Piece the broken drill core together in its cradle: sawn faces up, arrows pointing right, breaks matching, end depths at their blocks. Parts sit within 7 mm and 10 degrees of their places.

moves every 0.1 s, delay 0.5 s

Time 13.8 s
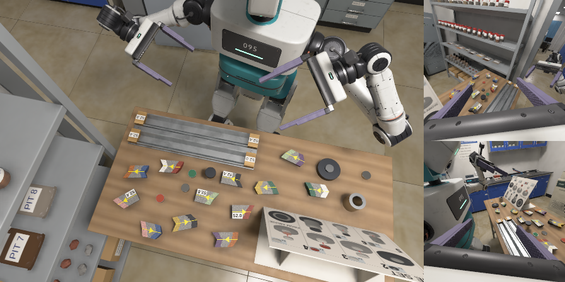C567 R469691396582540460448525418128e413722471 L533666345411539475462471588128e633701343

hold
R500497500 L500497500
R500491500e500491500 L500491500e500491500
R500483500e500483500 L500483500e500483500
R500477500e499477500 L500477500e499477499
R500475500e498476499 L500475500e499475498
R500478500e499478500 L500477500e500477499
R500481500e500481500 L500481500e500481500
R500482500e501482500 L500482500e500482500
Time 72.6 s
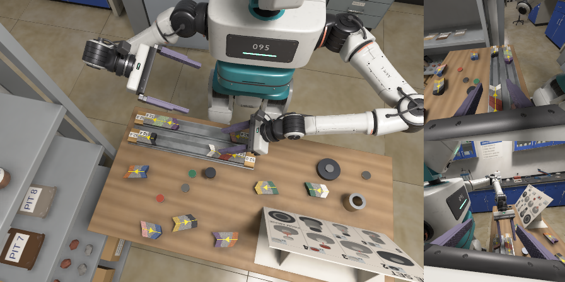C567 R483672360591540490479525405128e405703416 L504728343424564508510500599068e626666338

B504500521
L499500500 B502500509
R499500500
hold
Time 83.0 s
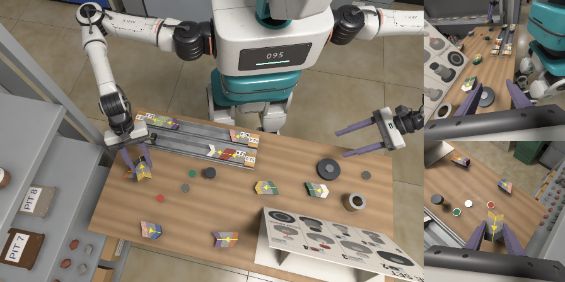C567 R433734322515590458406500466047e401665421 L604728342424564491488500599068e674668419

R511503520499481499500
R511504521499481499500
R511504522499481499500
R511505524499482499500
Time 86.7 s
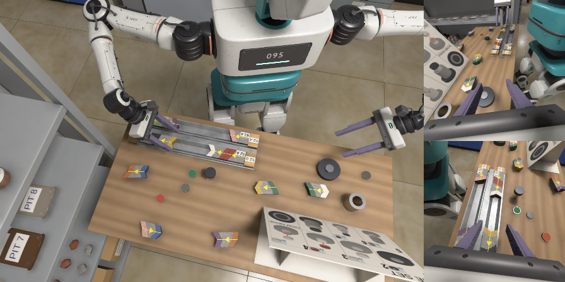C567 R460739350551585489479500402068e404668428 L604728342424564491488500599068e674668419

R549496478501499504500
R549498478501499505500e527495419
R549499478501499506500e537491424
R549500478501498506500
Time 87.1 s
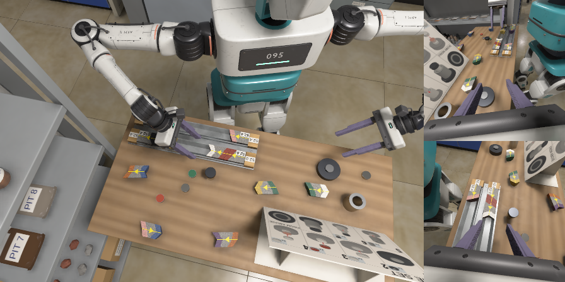C567 R482735341549587490479500402068e399668403 L604728342424564491488500599068e674668419

R548501478501498507500
R549501479501498506500
R550501480500497505500
R551501481500497502500e553496467
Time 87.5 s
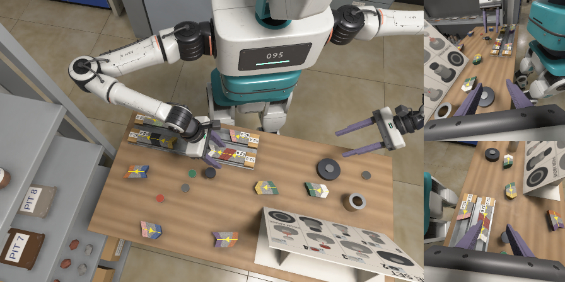C567 R504733332542590492481500402068e407667367 L604728342424564490488500599068e674668419

R551501481499497498500e547501476
R552501483498496491500e531508486
R551500486498497485500
R545500490498498482500
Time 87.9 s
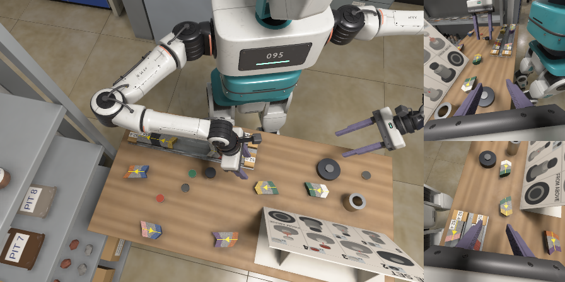C567 R525734322533594495484501401068e430664340 L604728342424564491487500599068e674668419

R539500493497499481500
R535503494497500480500
R536506495497501480500
R540511493497502481500
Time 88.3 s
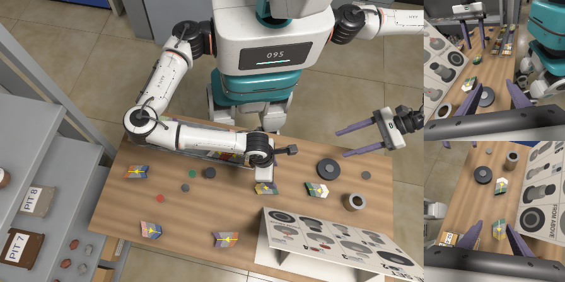C567 R549734314536593496489500401068e451664328 L604728342424564490488500599068e674668419

R543515492498503483500
R538517493498504489500
R529517494498503494500
R516511496499502497500
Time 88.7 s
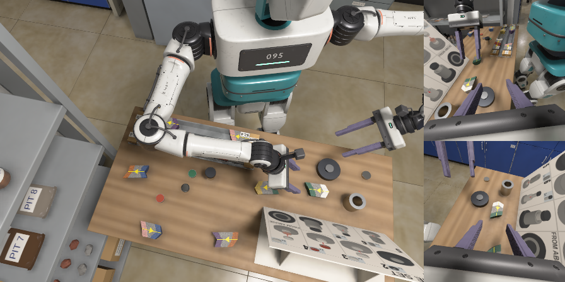C567 R567735311559580495491501400068e454674328 L604728342424564490487500599068e674669419

hold
hold
hold
hold
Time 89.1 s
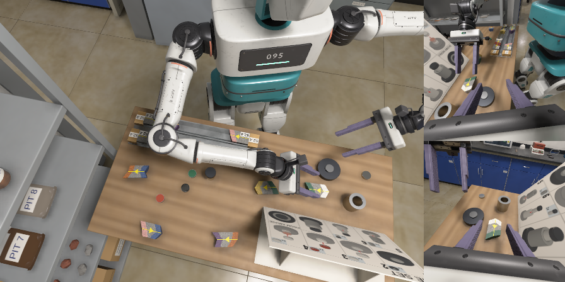C567 R585741308576565490487501401068e461687328 L604728342424564490487500599068e674669419

hold
R502511499
R504520498e507507502
R504520498e507507502
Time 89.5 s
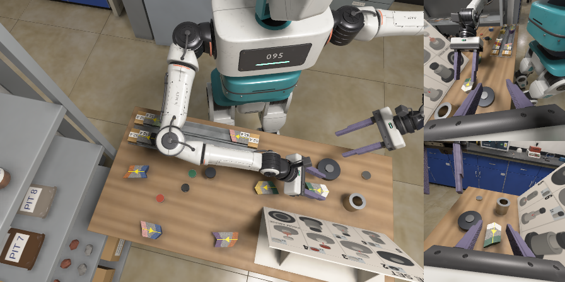C567 R589743308577563488485500401068e464690328 L604728342424564490488500599068e674669419

R503514499e505506502
R501509500e502504501
R500503500
hold
hold
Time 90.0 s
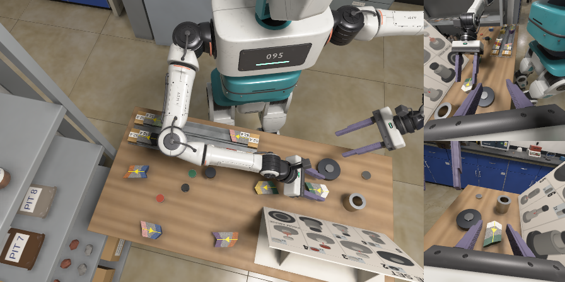C567 R590748307577563489485500401068e466692329 L604728342424564491488500599068e674668419

R500500499
R500500499500500500467
R500500500
hold
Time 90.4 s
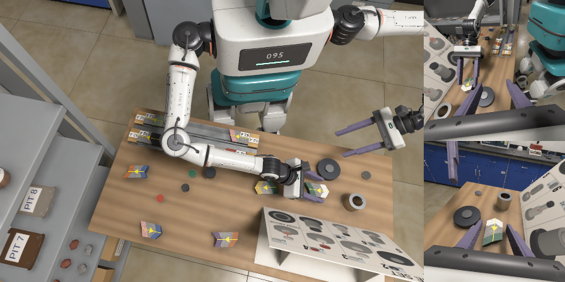C567 R591752307577562488485500401068e467694329 L604728342424564491488500599068e674668419

hold
hold
hold
hold
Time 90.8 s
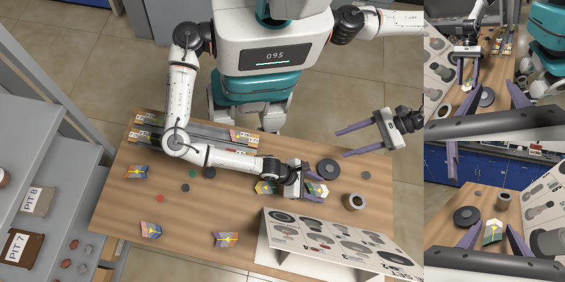C567 R591752307577563488485500401068e467694329 L604728342424564491488500599068e674668419

hold
R500490500
R500479503
R502471515500500499500
R500471529
R488477538500500498500
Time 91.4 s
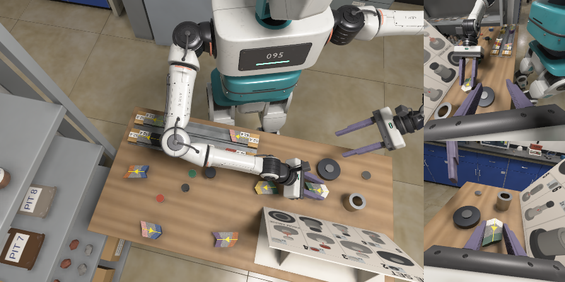C567 R591752307577563488485500401047e467694329 L604728342424564490488500599068e674668419

R475485541500501498500
R463491536e461506514
R456494528500501499500e455499517
R451496522e451494521
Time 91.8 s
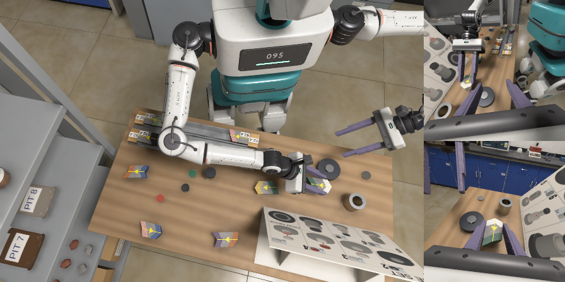C567 R591743311577562488485500401047e465691329 L604728342424564491488500599068e674668419

R449496518500500500500e450490525
R447497515500501501500e449485529
R447498513
R446499511
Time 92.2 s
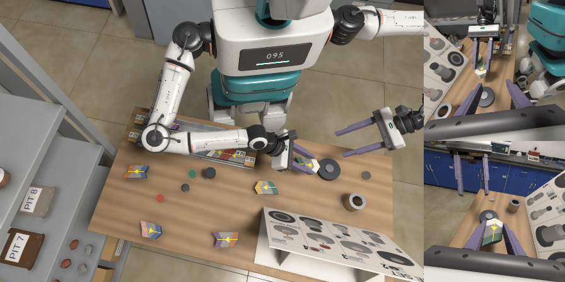C567 R578737327578561486483500401047e453694333 L604728342424564491488500599068e674668419

R446500510501501500500
R446502510
R446503510500500501500
R445503508500501501500
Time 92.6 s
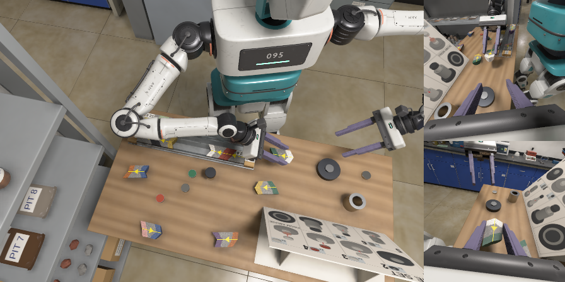C567 R555735334578561484481499402047e430690343 L604728342424564491488500599068e674668419

R445504508
R446505508500501501500
R446506508
R446508509e498486556
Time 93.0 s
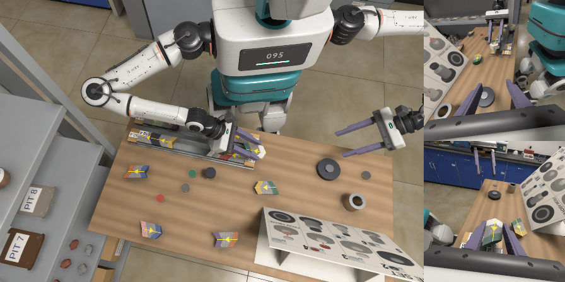C567 R531735339577561484480500402047e410679364 L604728342424564491488500599068e674668419

R449509509500501500500
R457507508
R467507507
R482504504
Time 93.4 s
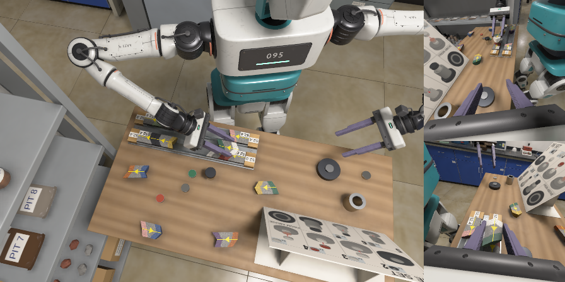C567 R507737343576562483479500402047e399668391 L604728342424564491488500599068e674668419

R494501501
hold
hold
R499509499
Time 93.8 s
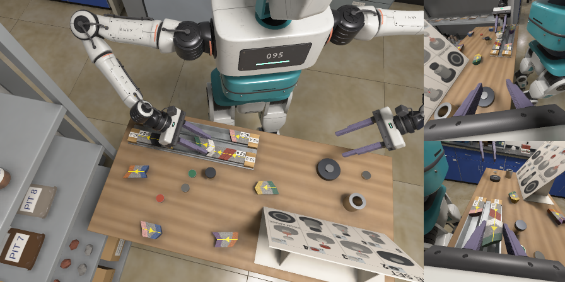C567 R487740347576562483478500402047e400663413 L604728342424564491488500599068e674668419

R499518499
R500520498
R502517499
R502511500
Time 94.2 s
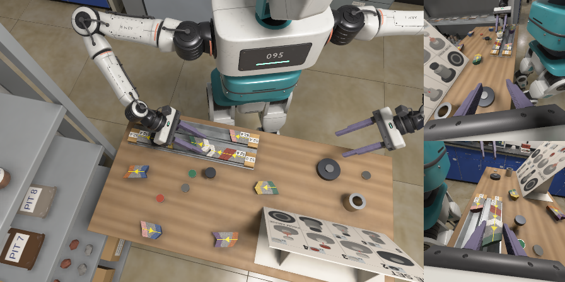C567 R484741347576562483478500402047e400663416 L604728342424564491488500599068e674668419

R501506500500500501521
R500503500
hold
hold
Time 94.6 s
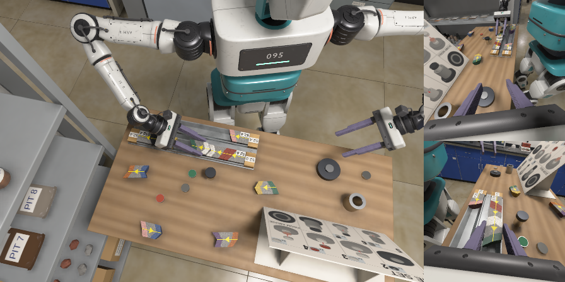C567 R485748347577562483478500402047e400664412 L604728342424564491488500599068e674668419

hold
hold
R500490499
R500481495500501500500
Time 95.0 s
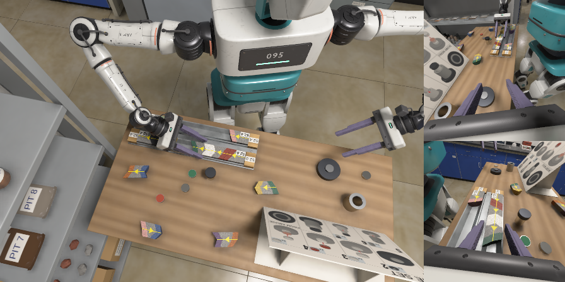C567 R485751347576563483478500402067e399665409 L604728342424564490488500599068e674668419

R501478481500504499500
R503480464500507498500
R507485454500505498500
R510491449
R514495448499499499500
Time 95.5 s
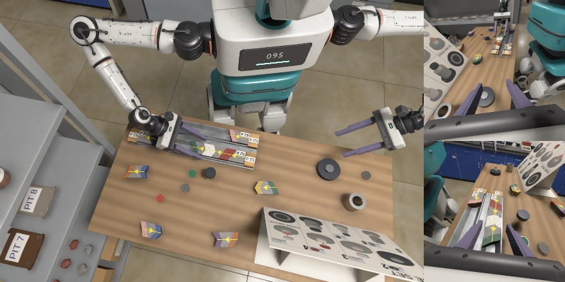C567 R485748346576563483478500402068e399664410 L604728342424564491488500599068e674668419

R517498450499496499500
R518500452499492499500
R519502453499490499500e518508439
R521503454500489500500
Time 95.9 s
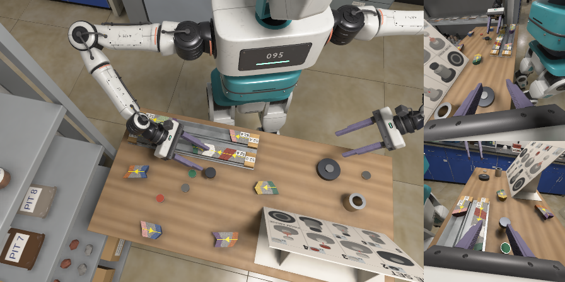C567 R487740330576561478471501404068e399665404 L604728342424564490488500599068e674668419

R521504454499487501500
R520506455499486501500
R518506454500487501500
R514505452500491501500
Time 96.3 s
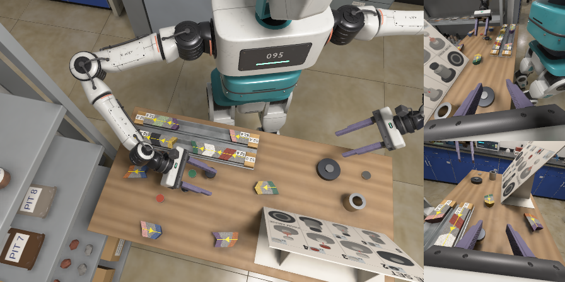C567 R495740308579560485481501402068e402671380 L604728342424564490487500599068e674668419

R509505452499495502500
R500505458499502503500
R494505465499508503500
R493503478499507502500
